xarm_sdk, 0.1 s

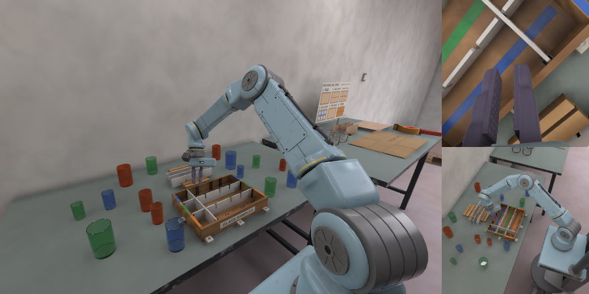R 591 11 87, -36 27 -89, 60 80 0, 13. Base. Camera -4 315 476, 76 -54 -35, -58 -82 1
arm.set_servo_cartesian([590.9, 11.1, 87.2, -179.9, -27.0, 143.3])
arm.set_gripper_position(153)
base.move(0.0, 0.0, 0.0)

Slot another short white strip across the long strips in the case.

arm.set_servo_cartesian([612.3, 2.5, 87.2, -179.9, -27.0, 133.8])
